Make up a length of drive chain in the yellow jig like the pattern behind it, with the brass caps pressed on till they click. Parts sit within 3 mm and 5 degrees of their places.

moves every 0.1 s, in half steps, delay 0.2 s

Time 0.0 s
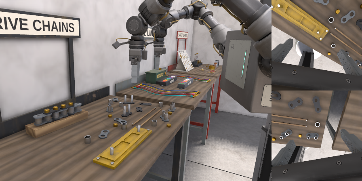C514 R535547571500600500510500599110e593457585 L501545462500600500510500600110e545449415

hold
R500496500 L500496500
R500488500e500488500 L500488500e500488500
R500474500e500474500 L500476500e500474500
R500462498e500462500 L502462498e498462500
R502452498e500456500 L502452498e502456500
R500442498e504450496 L502442498e504450498
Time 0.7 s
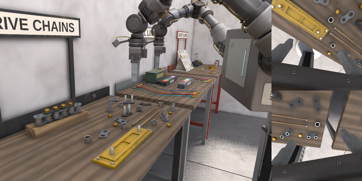C514 R535544571500600500510500599110e593453584 L501542463500600500510500600110e545445415

R500446500e502450498 L500446500e504452500
R500454500e500454500 L500454500e500456500
R500458500e500456500 L498458500e500456502
R500458500e500456500 L498458500e500456500
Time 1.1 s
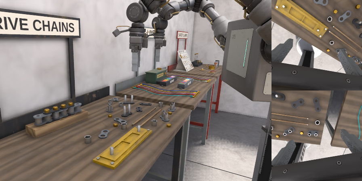C514 R535533571500600500510500599110e594443584 L502531462500600500510500600110e546435415

R500458500e500456500 L500458500e500456500
R500454498e500456500 L502456500e500456500
R500452498e500456500 L502454500e500456500
R500456498e500458500 L500456498e500456500
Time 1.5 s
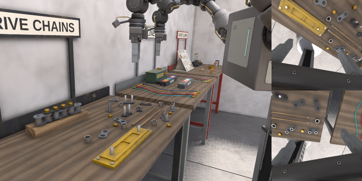C514 R535525571500600500510500599110e594434584 L501523462500600500510500600110e546427415

R500460500e500458500 L500458498e498458500
R500460500e500458500 L500460500e498458500
R500458500e500456500 L500458500e498458500
R500454500e500456500 L500456500e500456500
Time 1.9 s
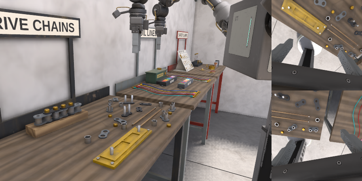C514 R535516571500600500510500599110e594426584 L501514462500600500510500600110e545418415

R502456500e500456500 L500456498e500456500
R502458498e500458502 L500458500e500456500
R500464498e498460504 L500464500e496458502
R500474500e496470504 L500474500e496468502
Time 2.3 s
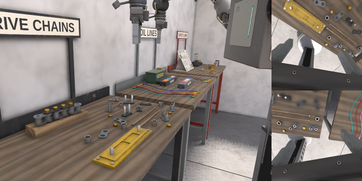C514 R535507571500600500510500599110e594417584 L501505462500600500510500600110e545409415

hold
hold
hold
hold
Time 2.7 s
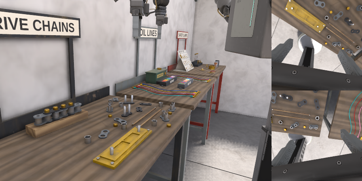C514 R535503571500600500510500599110e593413585 L501501462500600500510500600110e545405415

hold
hold
B507500506
B521500518
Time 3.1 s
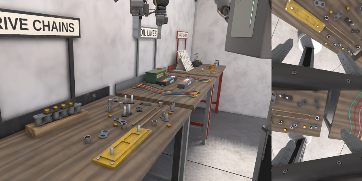C514 R535503571500600500510500599110e593413585 L501501462500600500510500600110e545405415

B537501532
R480504496 L484506496 B549502542
B555502547
B555502545
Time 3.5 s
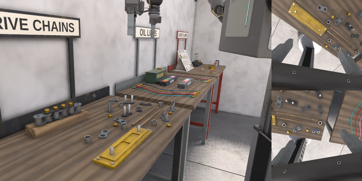C514 R514503564499600500502500600110e569413582 L490500453499600500502500600110e535405409

L500500496 B550502542
B538501533
B524501520
hold
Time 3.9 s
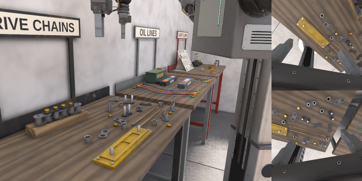C514 R476504549501600500490500600110e532413574 L465502435501600500490500599110e519405398

R520494506 L518492506
hold
hold
hold
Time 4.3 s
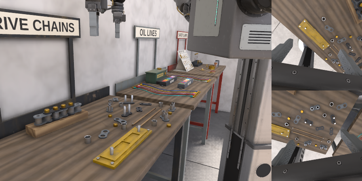C514 R476503548500600500489500599110e529413573 L466500435500600500488500599110e517405397

hold
hold
L504498500
hold
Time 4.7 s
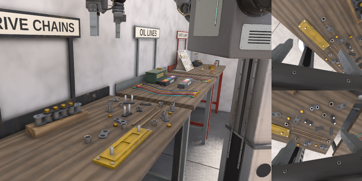C514 R474503547500600500489500599110e529413573 L464501434500600500488500599110e517405397

hold
hold
R496502500
R498502506
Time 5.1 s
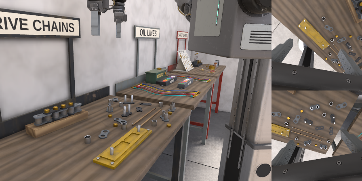C514 R476503548500600500489500599110e529413573 L466500435500600500489500599110e518405397

R506500518500498502500
R514500532500498504500
R517504546500496504500e532506524
R521508556500496504500e538508526
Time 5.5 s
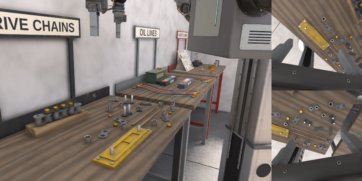C514 R476503551499600500488500599110e532414576 L465501434500600500488500599110e517405397

R523514562500494504500e546514535
R529520562500492506500e551524541
R535528566498490506500e555532545
R543538565498488504500e557540547
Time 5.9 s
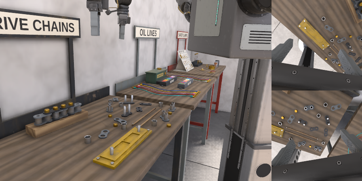C514 R481506563496600499484500599110e540417582 L465501434500600500488500599110e518405397

R547548563496484504500e557550547
R549560553496480502500
R549572541494476502500
R548582525492472502500
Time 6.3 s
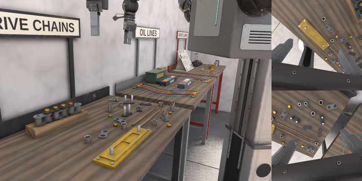C514 R490515575493600495473503596110e552427592 L465501434500600500488500599110e518405397

R544592507490466502500e537590540
R540598489490462502500e526600534
R532602468490456502500e512604528
R527602452490450504500e496602516
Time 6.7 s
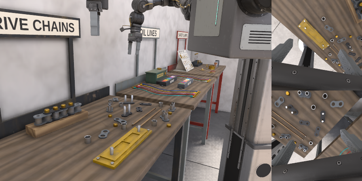C514 R498533577493599487452508587110e560444600 L465501434500600500488500599110e517405397

R517600434490442504500e486602514
R509594422490438506500e468598504
R501584412492434506500e456594495
R497574408494430508500e444584489
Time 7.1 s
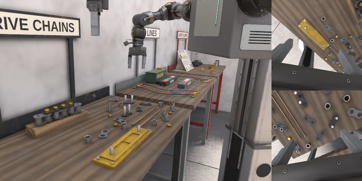C514 R502554566497597478423512562110e557465602 L465501435500600500488500599110e518405397

R493564406496426510500e434570481
R487552408498424512500e426554475
R487544414500424512500e420544469
R485534424504426512500e420530467
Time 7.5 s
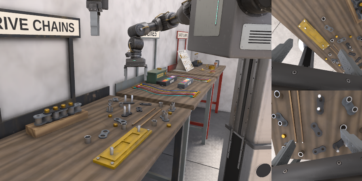C514 R501567547503597475402507516110e544479599 L465501434500600500488500599110e517405397

R483526434506426514500e420520463
R483516446508430514500e425510461
R483512456510432512500e428498463
R480506466510438512500e434492463
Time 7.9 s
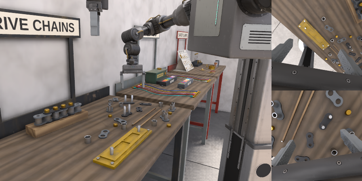C514 R497573534506598481406499465110e528484592 L465501434500600500488500599110e518405397

R478502476512442512500e438484463
R480498484512448510500e448482467
R480496490512454508500e454476471
R482496496512462508500e462476475
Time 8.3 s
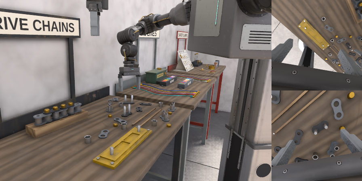C514 R493574528504599490429496430110e516481584 L465501434500600500488500599110e518405397

R484494498510468506500e468478478
R488494500508476506500e478488482
R492496500506484504500e484492486
R496498502504490502500e490492492
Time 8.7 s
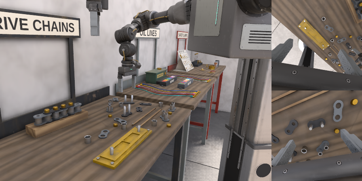C514 R490573528501600498447499415110e510477580 L465501434500600500488500599110e517405397

hold
hold
hold
R502514498500502500500 L504500484500496500500
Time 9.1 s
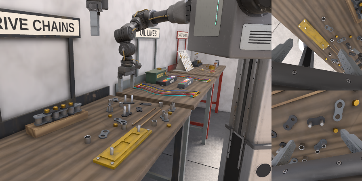C514 R489572528500600500451500413110e508476579 L465501434500600500488500599110e518405397

R502532498500504500500 L508500466500492500500
R504552498500506500500 L513500440500484500500
R506564498502506500500 L517500420500480500500
R506564498502506500500 L523500402500476500500
R504554498500506500462 L525498394500472500500e509486400
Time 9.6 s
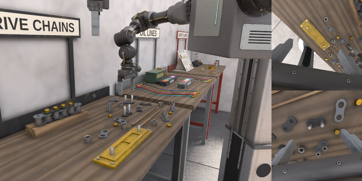C514 R490580528500600500448500414110e508482577 L467501426500600500481500598110e518402389

R502540500 L527498388500470500500e504500382
R502526500 L528500386500470500500e506510376
R500512498500502502500 L526500386500472500500e510518378
L525500388500472498500e516522382
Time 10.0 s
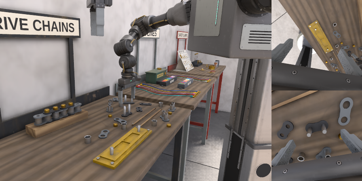C514 R490590528500600500446500416102e507487576 L472501405500600500462500593110e520401366

R502500500 L527500388500470498500e520526384
L527500388498470500500e525532388
L525500390498472500500e531534394
L527500390498472500500e535538400
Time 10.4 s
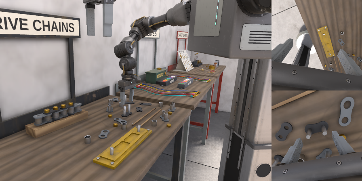C514 R491591528500600500445500417072e508488576 L477501383500600501444499583110e524406342

L527500388500470498500e543532409
L525500390500470500500
L523500398500472500500
L523498410498476500500
